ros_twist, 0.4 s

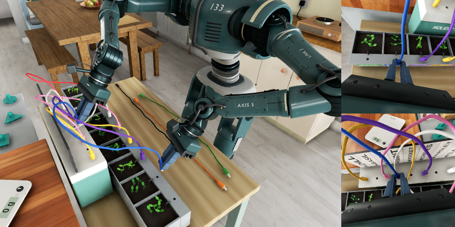R 626 31 209, 62 4 -78, 10 -99 2, 12. L 470 265 117, 61 -11 -78, -20 -98 -1, 12. Base. Camera 727 671 673, -45 -65 -61, -82 57 0

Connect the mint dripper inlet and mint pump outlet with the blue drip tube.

right_twist: {linear: {x: 0.018, y: 0.000, z: -0.030}, angular: {x: 0.04, y: -0.03, z: -0.02}}
right_gripper: {position: 0.000}
left_twist: {linear: {x: 0.033, y: 0.000, z: -0.004}, angular: {x: -0.04, y: -0.02, z: 0.03}}
left_gripper: {position: 0.000}
cmd_vel: {linear: {x: 0.000, y: 0.000}, angular: {z: 0.000}}
